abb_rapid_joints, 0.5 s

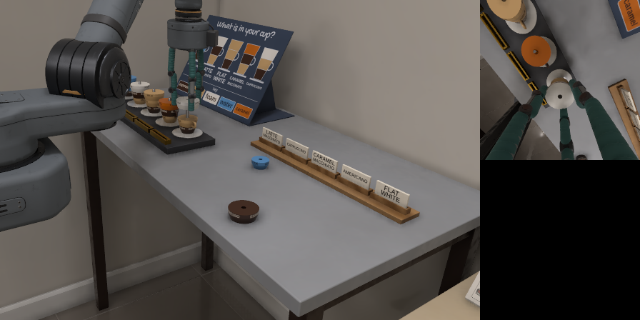R joints 1 -41 39 76 -22 78 94, 553 271 110, 0 0 -100, 97 23 0, 55. Torso joints 739. Base. Camera -19 -727 444, 55 74 -39, 81 -58 5
MoveAbsJ [1.4,-40.7,38.6,75.6,-21.9,77.5,94.1], vmax, fine, tool0;
g_MoveTo 54.9;
Set_torso [738.6];
Set_base [0.0,0.0,0.0];

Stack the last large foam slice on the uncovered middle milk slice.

MoveAbsJ [2.8,-42.3,41.1,78.3,-19.6,71.1,96.5], vmax, fine, tool0;
g_MoveTo 72.1;
Set_base [0.0,0.1,0.0];
